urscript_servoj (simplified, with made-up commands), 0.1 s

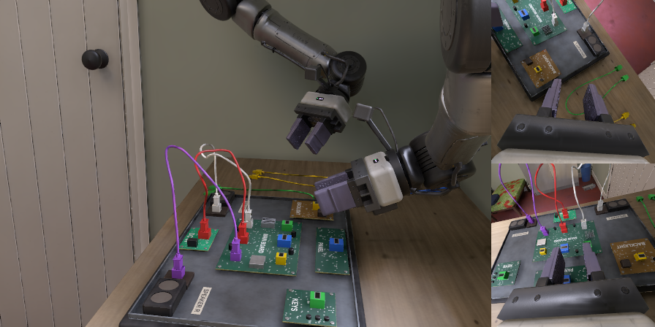R joints -19 18 -31 85 72 -83 60, 74 -70 101, -57 72 -40, 79 62 0, 33. L joints 36 24 -93 83 -99 83 -122, 226 104 131, -70 3 -71, 5 100 0, 39. Torso joints 615. Base. Camera -476 -478 344, 66 70 -27, 73 -68 1
right: servoj([-0.3315, 0.3117, -0.5440, 1.4782, 1.2612, -1.4477, 1.0423])
right: rq_move(166)
left: servoj([0.6263, 0.4223, -1.6269, 1.4437, -1.7255, 1.4539, -2.1371])
left: rq_move(148)
set_torso([0.615])
set_base([0.000, 0.000, 0.0000])

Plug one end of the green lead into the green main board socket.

left: servoj([0.5972, 0.3482, -1.6024, 1.2134, -1.6782, 1.4215, -2.2479])
